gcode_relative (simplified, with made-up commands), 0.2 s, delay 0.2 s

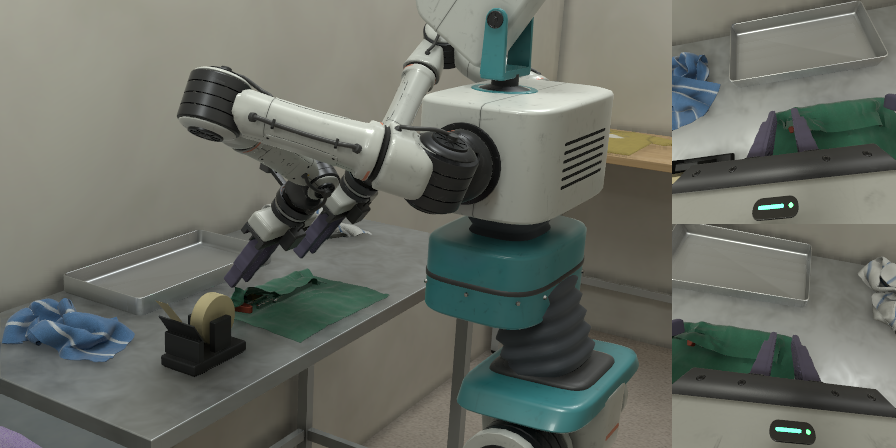R 477 -59 891, 61 0 -79, 1 -100 1, 28. L 474 145 890, 61 1 -79, 1 -100 0, 28. Base. Camera -536 1354 1446, 53 -80 -28, -82 -57 3

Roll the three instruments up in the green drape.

T1 G91 G1 X14.1 Y1.7 Z1.9 A0.0 B5.9 C-0.1 S27.8
T2 G91 G1 X14.4 Y-1.8 Z2.1 A0.0 B6.3 C0.0 S28.0
